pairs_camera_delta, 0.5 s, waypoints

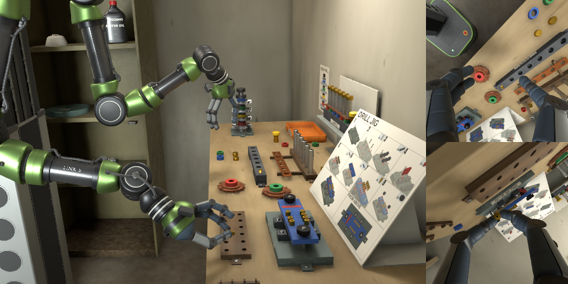R 30 205 907, 90 28 34, -2 -74 67, 16, tips 0 -8 145, 12 13 147, -12 36 147. L 41 -70 1374, 5 96 29, 75 -22 63, 78, tips 0 48 146, 12 -47 147, -12 -47 147. Base. Camera 531, -4 -96 -29

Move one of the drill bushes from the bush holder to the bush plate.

R: position x=+54 y=-38 z=+14 rotation rx=-12.5 ry=-35.9 rz=+12.0 grip=-15 thumb thumb_x=+0 thumb_y=+4 thumb_z=-2 index index_x=+0 index_y=-9 index_z=-3 middle middle_x=+0 middle_y=+0 middle_z=+0 | L: position x=+1 y=+0 z=+0 rotation rx=+0.0 ry=+0.0 rz=+0.1 grip=+1 thumb thumb_x=+0 thumb_y=+0 thumb_z=+0 middle middle_x=+0 middle_y=+0 middle_z=+0 | base forward=+0 left=+0 turn_left=+0.0
